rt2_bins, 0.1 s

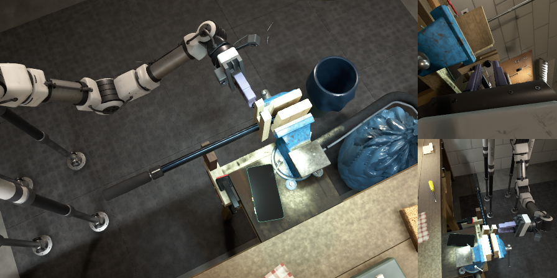R 781 -262 156, 0 -99 16, -16 16 98, 25. Camera 535 -547 955, 13 28 -95, 90 -43 0

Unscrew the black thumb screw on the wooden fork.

0 128 125 128 128 127 129 197
